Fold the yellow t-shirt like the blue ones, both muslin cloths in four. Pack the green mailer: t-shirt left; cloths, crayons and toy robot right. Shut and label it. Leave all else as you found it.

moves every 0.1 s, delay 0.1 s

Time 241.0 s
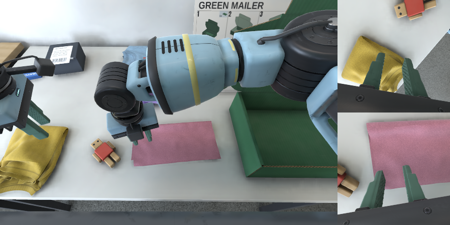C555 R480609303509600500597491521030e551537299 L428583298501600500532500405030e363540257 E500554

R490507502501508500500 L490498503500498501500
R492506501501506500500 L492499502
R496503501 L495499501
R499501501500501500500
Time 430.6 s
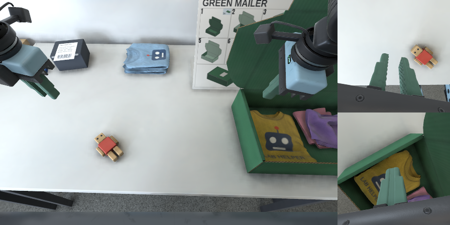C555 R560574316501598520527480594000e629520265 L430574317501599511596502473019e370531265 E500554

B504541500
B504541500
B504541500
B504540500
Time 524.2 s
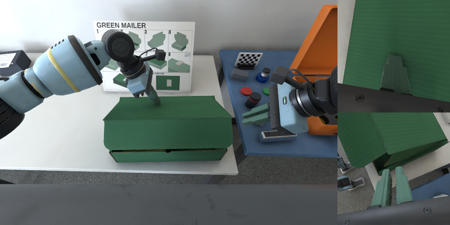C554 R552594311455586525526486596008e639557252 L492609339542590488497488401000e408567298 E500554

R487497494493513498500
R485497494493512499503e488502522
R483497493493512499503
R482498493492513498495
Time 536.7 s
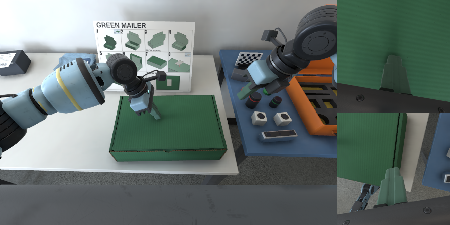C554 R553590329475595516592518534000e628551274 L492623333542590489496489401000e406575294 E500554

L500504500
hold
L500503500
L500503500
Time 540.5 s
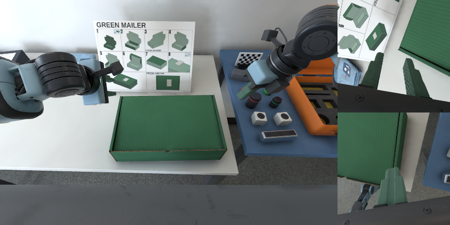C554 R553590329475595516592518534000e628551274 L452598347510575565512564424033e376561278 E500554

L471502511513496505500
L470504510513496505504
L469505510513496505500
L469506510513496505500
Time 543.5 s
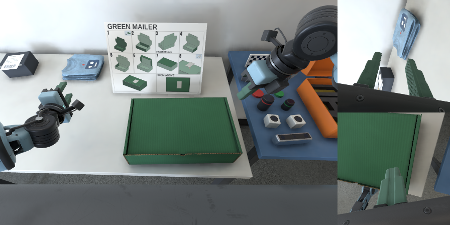C554 R553591329475595516592518534000e629551274 L406612359484525596503597476040e365569256 E500554

B508530500
B508532501
B508533501
B509535501
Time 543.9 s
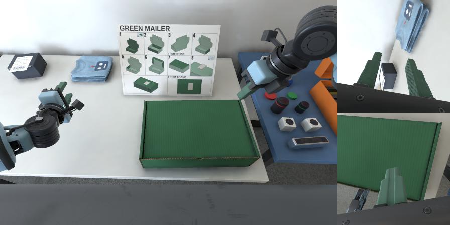C554 R553591329475595516592518534000e629551273 L406613359484525596503597476040e366569255 E500554

B509536500
B509538500
B509539500
B510539501
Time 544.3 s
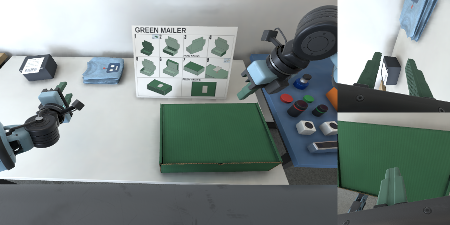C554 R553591329475595516592518534000e627551274 L406613359484525596503597476040e364569256 E500554

B510539501
B510539501
B510539500
B510538500
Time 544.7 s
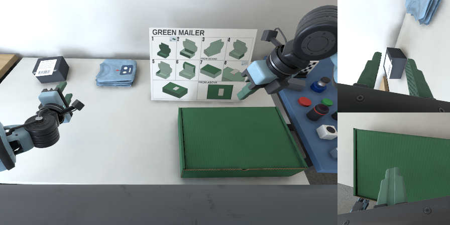C554 R553591329475595516592518534000e628551274 L406613359484525596503597476040e364569256 E500554

B509538500
B509537501
B509535501
B509534501
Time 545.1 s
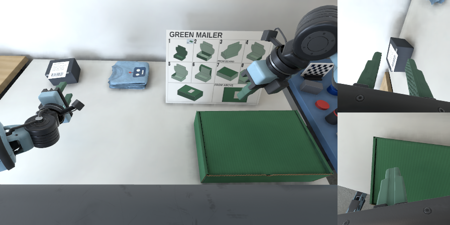C554 R553591329475596516592518534000e630551273 L406613359484525596503597476040e366569256 E500554

B508532500
B507530500
B507528500
B507526500
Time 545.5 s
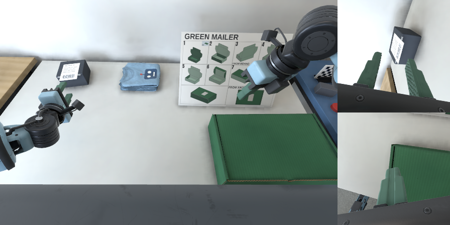C554 R553591329475596516592518534000e629551273 L406613359484525596503597476040e366569256 E500554

B506523500
B505520501
B504517501
B503515500
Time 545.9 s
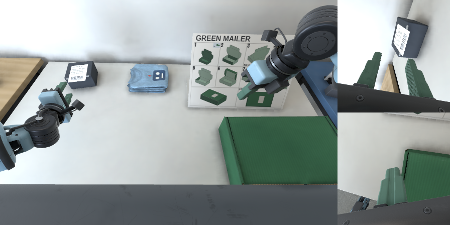C554 R553591329475596516592518534000e628551274 L406613359484525596503597476040e364569256 E500554

B503512500
B502508500
B501505500
hold
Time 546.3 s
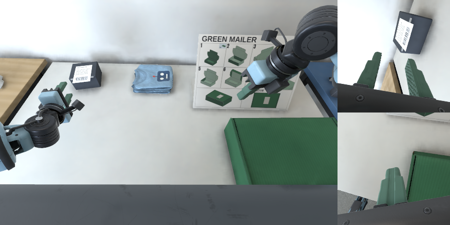C554 R553591329475596516592518534000e628551274 L406613359484525596504597476040e365569256 E500554

hold
hold
hold
hold
L500504502501500500500
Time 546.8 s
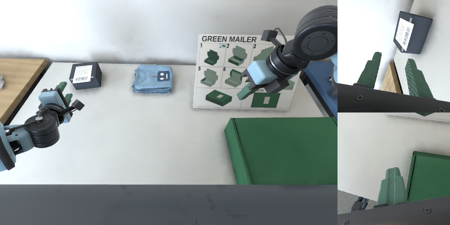C554 R553591329475595516592518534000e628551274 L406613359484525596503597476040e364569256 E500554

L500509505502500500500
L500513509503500500500
L500515512503500501497
L500518514504500501500
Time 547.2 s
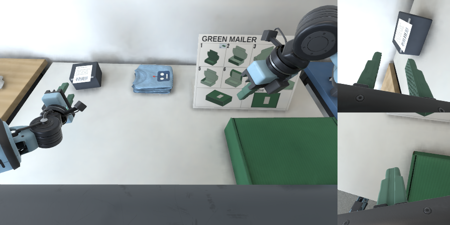C554 R553591329475596516592518534000e628551274 L406617362484521596503598479040e367573258 E500554

L500518516505500501500
L501517518505500500500
L500515520505500500496
L499514521504500501500
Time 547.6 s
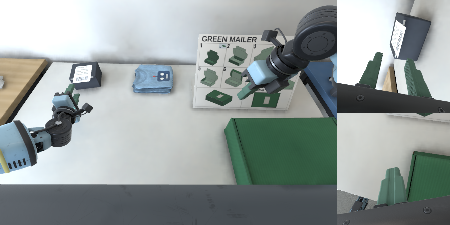C554 R553591329475596516592518534000e628551274 L406623368484515597502599485037e372579262 E500554

L498512521503500501500
L497510520502500500500
L496507518501499500497e512504513
L496505515501499500500
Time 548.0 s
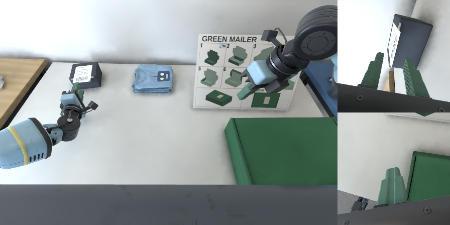C554 R553591329475596516592518534000e628551274 L406629378484510598502600490033e379584267 E500554

L497503511501500500500
L499502506
L500500502
hold
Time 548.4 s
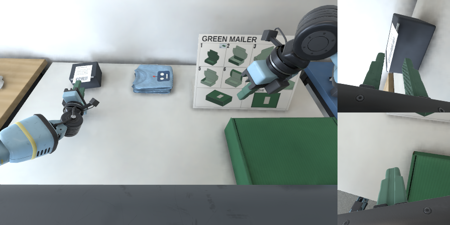C554 R553590329475596516592518534000e628551274 L405630383483509598502600491030e382585270 E500554

hold
L499500502
L499500504500500500496
L499500507
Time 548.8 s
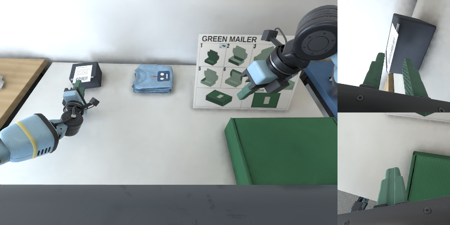C554 R553590329475595516592518534000e628551274 L405630383483509598502600491030e382585270 E500554

L499500508500500500497
L499500509
L498500510500500500497
L498500510
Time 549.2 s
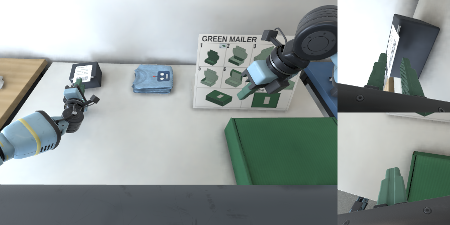C554 R553590329475596516592518534000e628551274 L404630387483509598502600492020e384586272 E500554

L499500508
L499500506
L498500505
L499500503
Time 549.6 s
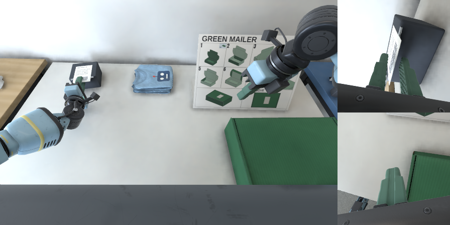C554 R553590329475596516592518534000e628551274 L403630390483509598502600491020e387586274 E500554

hold
hold
L500500500500500501480
hold
L500500500500500500500
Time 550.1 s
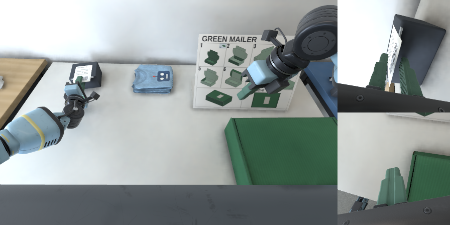C554 R553590329475595516592518534000e628551274 L403630391483509598501600491017e387586275 E500554

hold
hold
hold
L500502500
L500500499
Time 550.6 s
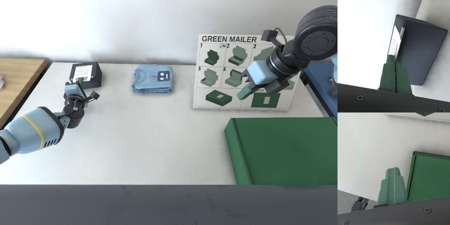C554 R553591329475595516592518534000e628551274 L403629391483508598501600492000e387586275 E500554

L501498499
L501496498
L501495497
L500494498499500500500
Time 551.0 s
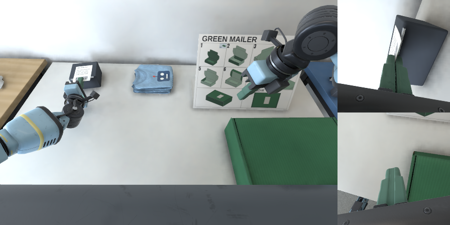C554 R553590329475596516592518534000e628551274 L403628390483509598501600491000e386585274 E500554

L500495499
L500495498
L500495497
L501495498
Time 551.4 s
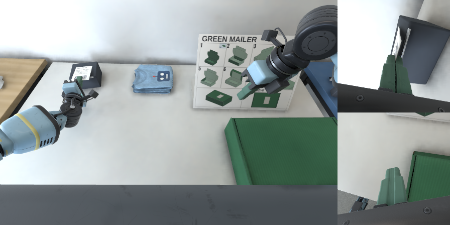C554 R553590329475595516592518534000e628551274 L403626389483510598501600491000e384584273 E500554

L501495498499500500500
L501495498
L500495497
L500495497
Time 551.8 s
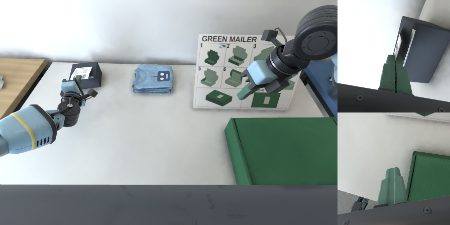C554 R553590329475595516592518534000e628551274 L404624388483511598501599490000e382582272 E500554

L500495497
L501495497499500500500
L501495497
L500495497
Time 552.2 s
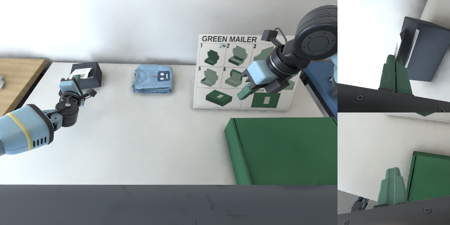C554 R553590329475595516592518534000e628551274 L404622387483511598501599489000e380581271 E500554

L500496497
L501496497e496494500
L501496497e496493500
L500495497499500500500e496495498
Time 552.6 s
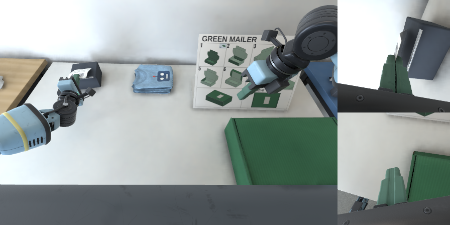C554 R553590329475596516592518534000e628551274 L404620386483511598501599489000e379580271 E500554

L501496496
L501497496
L501497497
L501497498
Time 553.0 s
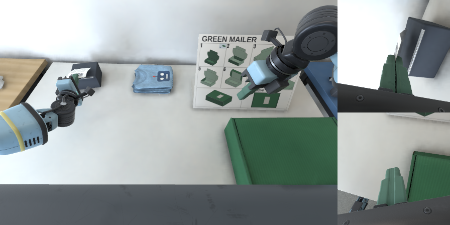C554 R553591329475595516592518534000e628551274 L404618384483512598501599488000e377578270 E500554

L500498499
hold
hold
hold
L502496495499500499500
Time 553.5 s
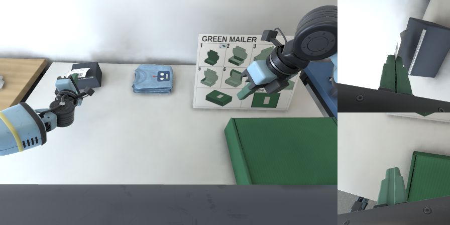C554 R553591329475595516592518534000e628551274 L405618384483512598501599488000e377578270 E500554

L505492490498501499500
L507487486498501500500
L510485483497501500500
L513483480497501499500
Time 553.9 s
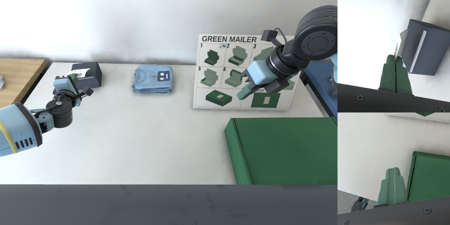C554 R553591329475595516592518534000e628551274 L407614379484515598502599485000e373574267 E500554

L515482478497501499500
L517485478497502499500
L518489479497502499500
L520493480497501499500
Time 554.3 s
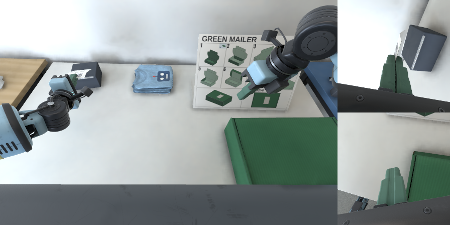C554 R553591329475595516592518534000e628551274 L413607370487520597503598481000e369571264 E500554

L522494481498501500500e499497501
L522495481499502500500
L522495481499502500500
L524496482498501500500
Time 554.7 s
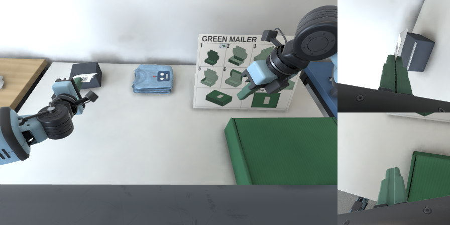C554 R553591329475596516592518534000e628551274 L423604360489523597503597477000e368570263 E500554

L526496482498501500500
L527496482498501500500
L527497483498502500500
L528497483
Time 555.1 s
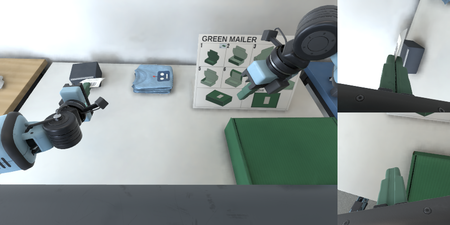C554 R553591329475596516592518534000e628551274 L432602353491526596502597474000e370572265 E500554

L529497483499501499500e512507512
L530497484498501499500
L531497485498502500500
L533498485
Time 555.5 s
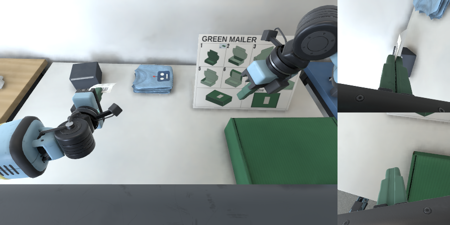C554 R553591329475595517592518534000e628551274 L445601346493528596503596472000e376576270 E500554

L533497485499501500500
L535498486498501500500
L536499487498502500500e528513518
L537499487e530512518
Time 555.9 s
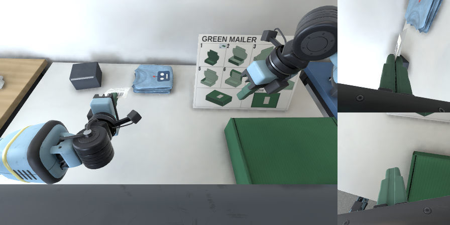C554 R553591329475596516592518534000e628551274 L462600338495531595502595469000e389584278 E500554

L537499488499501500500e533513517
L538499489498501499500e536513516
L538500490498502499500
L535499492
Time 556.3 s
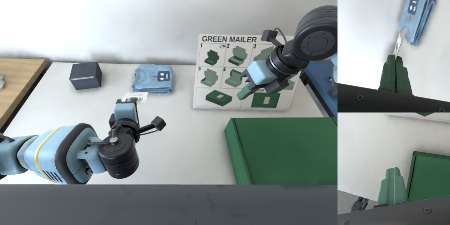C554 R553591329475596516592518534000e628551274 L478600332498533594502594467000e404589284 E500554

L530500493499501500500
L524501495
L518500496499501500500
L510500498
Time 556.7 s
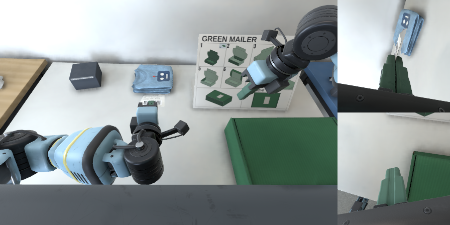C554 R553590329475596516592518534000e628551274 L489599330499534594501594466000e413592286 E500554

L503500499
hold
L500500500
hold
B500498500
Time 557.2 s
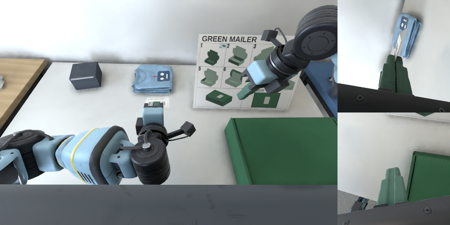C554 R553590329475595516592518534000e628551274 L492599329500535594501594465000e416593287 E500554

B499496500
B498493500
B497490500
B497486500
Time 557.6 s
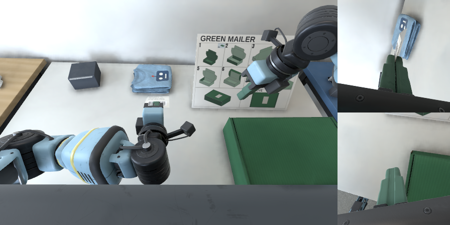C554 R553590329475596516592518534000e627551274 L492599329500535594501594465000e415593287 E500554

B496483500
B495481500
B495479500
B495476500
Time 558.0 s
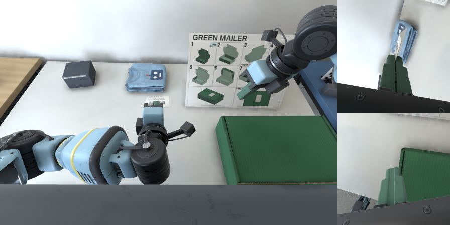C554 R553590329475596516592518534000e628551274 L492599329500535594501594465000e416593287 E500554

B494474500
B493472500
B492470499
B492467499
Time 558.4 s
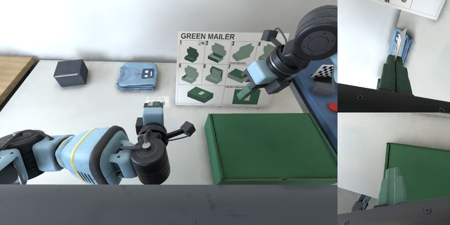C554 R553590329475596516592518534000e628551274 L492599329500535594501594465000e416593287 E500554

B492466500
B492465500
B491463500
B491462500
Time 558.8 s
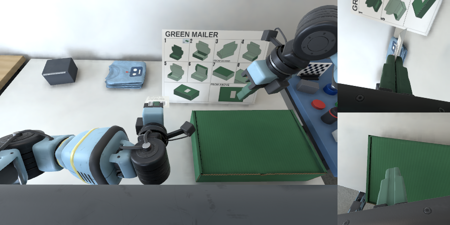C554 R553591329475596516592518534000e626551274 L492599329500535594501594465000e414593287 E500554

B491462500
B491461500
B490460500
B490460500
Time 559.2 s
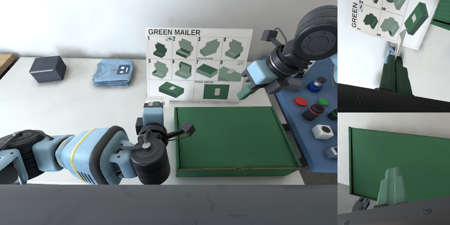C554 R553590329475596516592518534000e626551274 L492599329500535594501594465000e414593287 E500554

B490461499
B491461499
B491462500
B491463500
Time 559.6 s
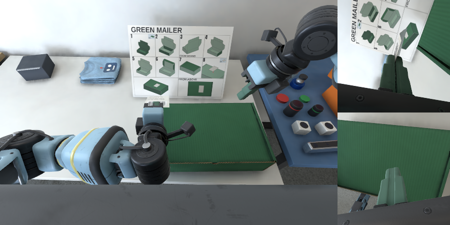C554 R553590329475595517592518534000e626551274 L492599329500535594501594465000e414593287 E500554

B491464500
B492464500
B492466500
B492468500
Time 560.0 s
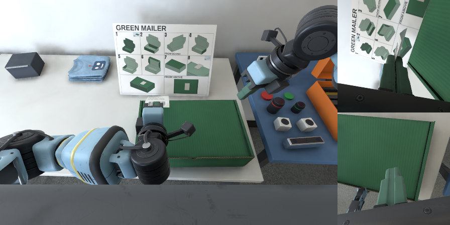C554 R553591329475595516592518534000e627551274 L492599329499535594501594465000e416593287 E500554

B493470500
B493472500
B494474500
B494476500
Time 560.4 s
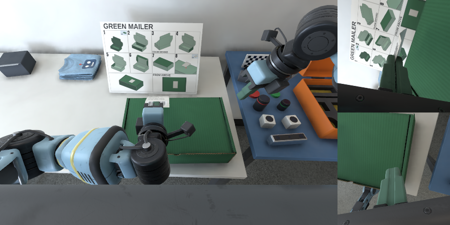C554 R553590329475595516592518534000e627551274 L492599329499535594501594465000e416593287 E500554

B495479499
B496482499
B496484500
B497487500
